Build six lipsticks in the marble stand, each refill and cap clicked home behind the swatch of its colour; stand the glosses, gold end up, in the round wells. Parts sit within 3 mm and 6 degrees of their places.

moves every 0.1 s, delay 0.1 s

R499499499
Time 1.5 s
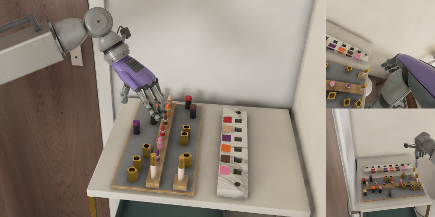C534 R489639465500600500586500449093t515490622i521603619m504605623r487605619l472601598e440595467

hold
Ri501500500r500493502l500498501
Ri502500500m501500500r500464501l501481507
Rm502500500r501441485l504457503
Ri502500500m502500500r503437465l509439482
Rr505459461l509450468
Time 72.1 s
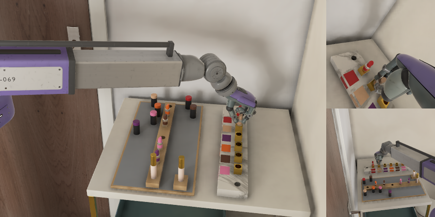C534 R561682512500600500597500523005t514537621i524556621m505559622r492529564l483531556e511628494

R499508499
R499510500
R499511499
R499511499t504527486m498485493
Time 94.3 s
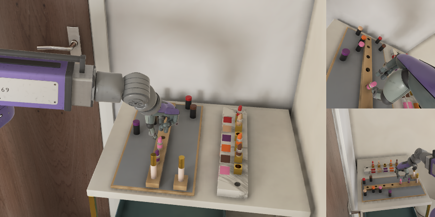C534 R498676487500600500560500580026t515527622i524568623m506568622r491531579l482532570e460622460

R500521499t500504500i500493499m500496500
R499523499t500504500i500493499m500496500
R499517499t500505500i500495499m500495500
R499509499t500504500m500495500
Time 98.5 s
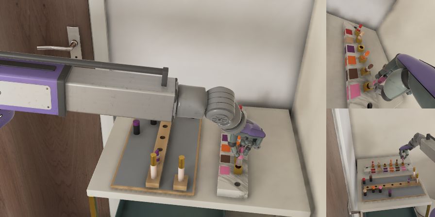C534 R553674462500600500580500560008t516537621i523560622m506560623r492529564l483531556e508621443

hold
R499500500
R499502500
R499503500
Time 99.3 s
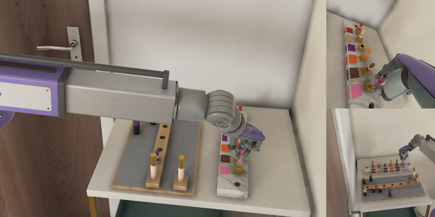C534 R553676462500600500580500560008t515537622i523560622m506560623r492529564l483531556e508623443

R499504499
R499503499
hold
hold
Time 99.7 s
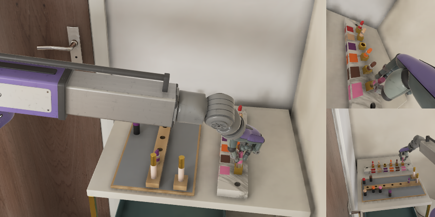C534 R553678462500600500580500560008t515537622i523560622m506560623r492529564l483531556e508625443

hold
R498502500t501520491i499492498m499487494
R498506500t502525488i499489497m499484493
R499507499t502525487m499484492
R499505499t502526487i498488496m499482491
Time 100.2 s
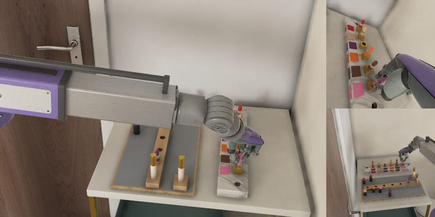C534 R553680462500600500580500560007t515537622i523560622m506559623r492529564l483531556e508626443

R499504499
R499505500
R499507500
R499509500
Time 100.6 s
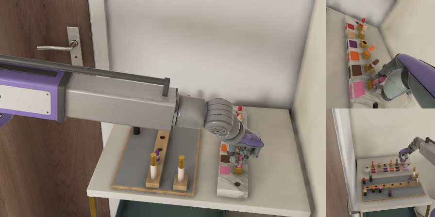C534 R553682462500600500580500560006t515537622i524559622m508559623r492529564l483531556e508628443

R499510499
R499512499t504528486m497484493
hold
hold
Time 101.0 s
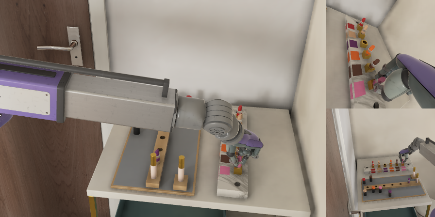C534 R553682462501600500580499560006t515537621i524558622m508559622r492529564l483531556e508629443

hold
R499508500t503521491i498492498m498488495
R499505500t501507497i499497499m499496498r500500499l501500500
R500503500t500499500i500500499m501500500r500500501l500500501
R500501499i500501500m501501500r499500500l500500501
R500499499t500499500m501501500r500500499l500500501
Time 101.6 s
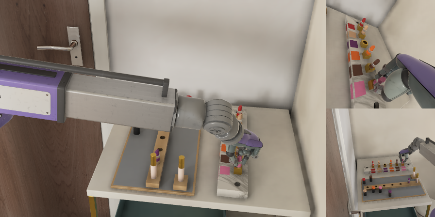C534 R553682462500600500580500560008t515536621i524559622m507559623r492529564l483531556e508628443

R499495499i500501500m500501500r500500499l500500499
R499485499t500498500i500503500m500503500
R497473500t500493500i500508500m500508500r500500503l500500504
R491462501500498500500t500492500i500510501m499508500r500501507
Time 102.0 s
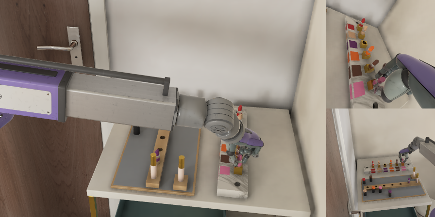C534 R553680462500600500580500560012t515534622i524561622m507561623r492529564l483531556e508626443

R483458502501497500500t500494500i500507501m499505500r500501506l500500506
R464466505501495500500t500498500i500502500m499501500l500501509
R447478508500493500500i500499500r499502507
R437488510500492500500i500498500l500501505
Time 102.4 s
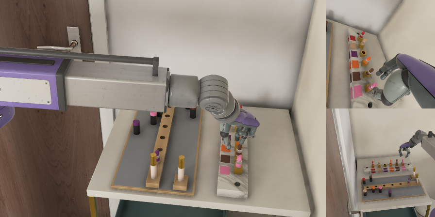C534 R548666463500600500578500562027t515527622i524570623m507569623r492530570l482531561e501614444

R435494510500491501500i500498500r499501504
R435502510500491501500r500500502l500501502
R436508510500491501500l500501502
R441517509500492501500r500500501
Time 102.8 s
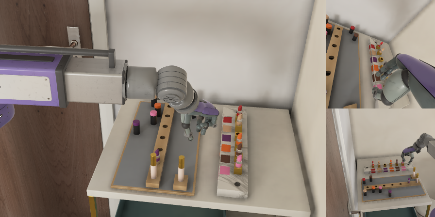C534 R520662468501600500569500572026t515527622i524568623m506568623r491531577l482532568e477611446

R448523508501493501500
R463528505501494501500l500500501
R478526503500496501500
R490517501
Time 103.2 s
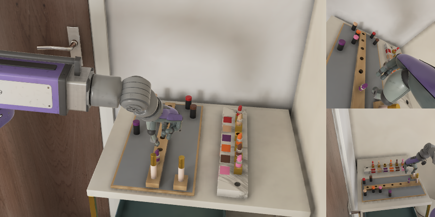C534 R500670471501600500562499578026t515527622i524568623m506568623r491531578l482533569e459618448

R496506500500499500500l500500501
R499500499
hold
hold
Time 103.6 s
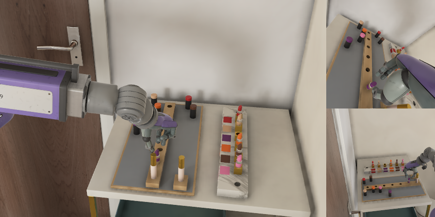C534 R496676472500600500560500580026t515527622i524568623m506568623r491531578l482533570e458622448

hold
hold
R500500498
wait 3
R499510500t500503500i500498500m500496500
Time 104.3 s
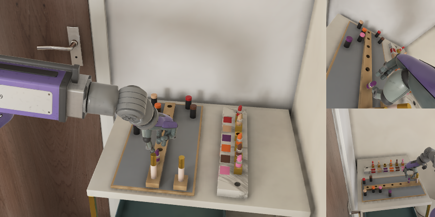C534 R497676472500600500560500580026t515527622i524568623m506568623r491531578l482532570e458622448

R499521500t500504500i500497500m500495500
R499523499i500497500m500495500
R499517499t500504500i500496500m500495500
R499509499500500500500t500503500i500496500m500495500
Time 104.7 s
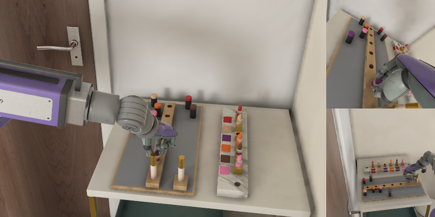C534 R497684472500600500560500580018t515531622i524565623m506563623r491531578l482532570e458627448

Rt500503501i500496500m500495500
Rt500503500i500496499m500495500
Rt500504500i500496499m500495500
Rt500500499m500499500
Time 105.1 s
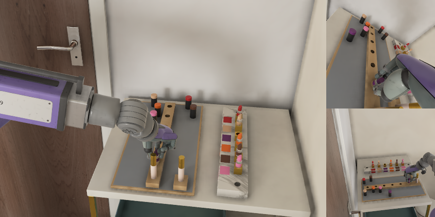C534 R497685472500600500560500580011t515533622i524560622m506558623r491531578l482532570e458629448

Rt500503499i499502501m500498499
Rt501509497i499500500m500496498r500499497l501499499
Rt502515494i499497499m499493496r500499496l501499496
Rt501513496l502499496
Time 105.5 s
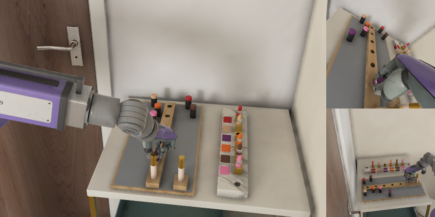C534 R497685472500600500560500580009t515535622i523561623m507557623r491531577l482532569e458629448

R499492499t500509497m499494497r500499496l502500496
R499481499i499495499r500499496l502500496
R507473502500501500500i499494499r500499496l501499496
R520469509500503500500r500499496l501499496
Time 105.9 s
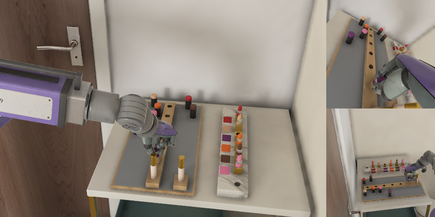C534 R497680472500600500560500580007t516536621i524561623m506556622r491530573l484531563e458627448

R536474516500505500500r500499496l500499496
R549483521500506500500t500509497r500499496
R558491524500507500500t500511496i499494499m500494498r500499496l500500498
R560495526501508499500t500513495i499493498r500500496l500501498
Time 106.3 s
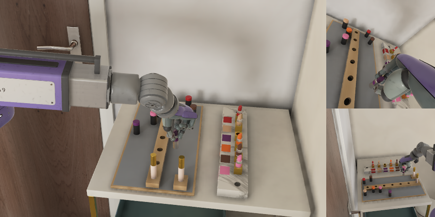C534 R513671479499600500566501575007t515536621i524561622m506556622r492528569l483530559e470619453

R559498526501508499500r500500496
R560499526500508499500m500494497
R559501526500508499500r500500497
R557503525500508499500
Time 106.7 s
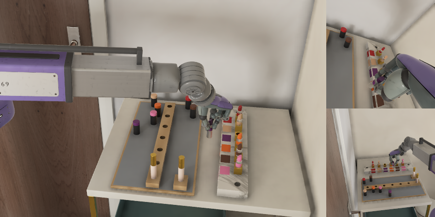C534 R535671488499600500573501569007t515536621i524560622m506556623r492528566l483531557e493618464

R548504521500507499500
R538506516501505498500
R523505511501503498500
R510503505
